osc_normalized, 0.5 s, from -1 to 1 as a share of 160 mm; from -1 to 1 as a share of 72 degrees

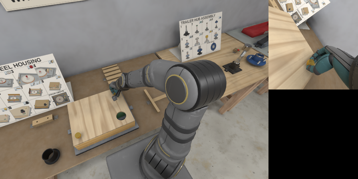R 449 40 904, 1 0 -100, 95 30 1, 17, tips 13 25 104, 17 55 105, 3 53 105. Base. Camera 9 128 1484, 57 -26 -78, -41 -91 0

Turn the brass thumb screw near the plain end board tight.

[-0.002, -0.002, -0.004, -0.003, 0.006, 0.385, 0.43, -0.010, -0.143, 0.046, 0.007, 0.109, 0.035, -0.009, 0.062, 0.021, 0.000, 0.000, 0.000]
